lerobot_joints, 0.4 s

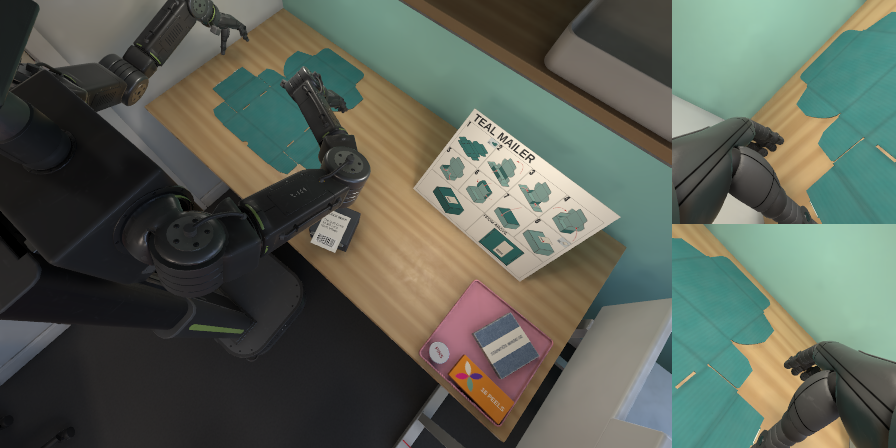R joints 66 14 -86 76 36 -73 72, 590 -9 947, -9 -4 -100, 99 -5 -8, 81, tips 13 -10 103, 18 89 104, 3 90 105, -11 90 102, -24 88 86. L joints 35 33 -8 66 36 -68 -11, 615 412 947, -8 4 -100, -100 5 8, 81, tips 13 10 103, 18 -89 104, 3 -90 105, -11 -90 102, -24 -88 86. Torso joints 844. Base. Camera 113 -432 1736, 27 21 -94, 64 -77 1
{"right_j1.pos": 66.2, "right_j2.pos": 13.7, "right_j3.pos": -86.4, "right_j4.pos": 75.9, "right_j5.pos": 36.3, "right_j6.pos": -72.6, "right_j7.pos": 72.3, "right_grip.pos": 100, "right_thumb_x.pos": 12.5, "right_thumb_y.pos": -10.4, "right_thumb_z.pos": 103.3, "right_index_x.pos": 17.7, "right_index_y.pos": 89.0, "right_index_z.pos": 104.3, "right_middle_x.pos": 3.3, "right_middle_y.pos": 89.6, "right_middle_z.pos": 105.3, "right_ring_x.pos": -10.5, "right_ring_y.pos": 89.9, "right_ring_z.pos": 102.2, "right_little_x.pos": -23.7, "right_little_y.pos": 87.9, "right_little_z.pos": 85.8, "left_j1.pos": 34.7, "left_j2.pos": 32.7, "left_j3.pos": -8.1, "left_j4.pos": 65.8, "left_j5.pos": 35.7, "left_j6.pos": -67.8, "left_j7.pos": -10.7, "left_grip.pos": 100, "left_thumb_x.pos": 12.7, "left_thumb_y.pos": 10.3, "left_thumb_z.pos": 103.3, "left_index_x.pos": 17.7, "left_index_y.pos": -89.0, "left_index_z.pos": 104.2, "left_middle_x.pos": 3.3, "left_middle_y.pos": -89.5, "left_middle_z.pos": 105.2, "left_ring_x.pos": -10.5, "left_ring_y.pos": -90.1, "left_ring_z.pos": 102.1, "left_little_x.pos": -23.7, "left_little_y.pos": -87.9, "left_little_z.pos": 85.7, "t1.pos": 844.2, "forward.pos": 0.0, "left.pos": 0.0, "turn_left.pos": 0.0}

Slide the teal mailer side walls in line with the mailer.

{"right_j1.pos": 66.9, "right_j2.pos": 14.1, "right_j3.pos": -86.3, "right_j4.pos": 76.9, "right_j5.pos": 36.9, "right_j6.pos": -73.4, "right_j7.pos": 72.3, "right_grip.pos": 100, "right_thumb_x.pos": 12.5, "right_thumb_y.pos": -10.3, "right_thumb_z.pos": 103.3, "right_index_x.pos": 17.8, "right_index_y.pos": 89.0, "right_index_z.pos": 104.3, "right_middle_x.pos": 3.3, "right_middle_y.pos": 89.6, "right_middle_z.pos": 105.3, "right_ring_x.pos": -10.6, "right_ring_y.pos": 89.9, "right_ring_z.pos": 102.2, "right_little_x.pos": -23.7, "right_little_y.pos": 87.8, "right_little_z.pos": 85.8, "left_j1.pos": 34.9, "left_j2.pos": 33.1, "left_j3.pos": -8.0, "left_j4.pos": 66.8, "left_j5.pos": 35.8, "left_j6.pos": -68.8, "left_j7.pos": -10.4, "left_grip.pos": 100, "left_thumb_x.pos": 12.7, "left_thumb_y.pos": 10.3, "left_thumb_z.pos": 103.3, "left_index_x.pos": 17.7, "left_index_y.pos": -89.0, "left_index_z.pos": 104.2, "left_middle_x.pos": 3.3, "left_middle_y.pos": -89.5, "left_middle_z.pos": 105.2, "left_ring_x.pos": -10.5, "left_ring_y.pos": -90.1, "left_ring_z.pos": 102.1, "left_little_x.pos": -23.7, "left_little_y.pos": -87.9, "left_little_z.pos": 85.7, "t1.pos": 812.9, "forward.pos": 0.0, "left.pos": 0.0, "turn_left.pos": 0.0}
